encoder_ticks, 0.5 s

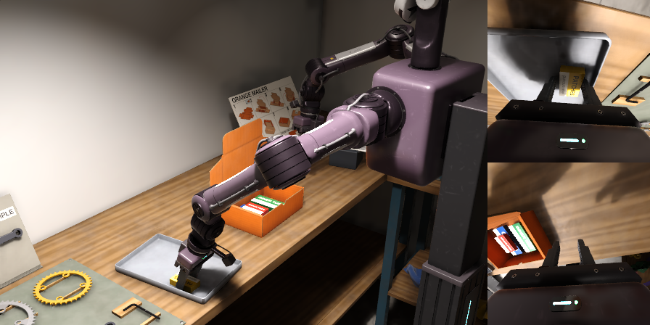R joints 105 32 -121 87 -62 19 -27, 536 -150 1006, -2 14 -99, -10 -99 -14, 35. L joints 89 95 -128 100 -32 -11 -78, 382 524 872, 34 7 -94, -21 98 0, 50. Torso joints 828. Base. Camera -602 1311 1770, 64 -65 -41, -71 -70 1
3239,2408,677,3041,1348,2262,1736,35,3060,3131,597,3185,1687,1925,1156,50,828,0,0,2048

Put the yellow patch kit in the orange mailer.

3239,2408,677,3041,1348,2262,1736,35,3062,3131,599,3184,1681,1928,1157,42,828,0,0,2048
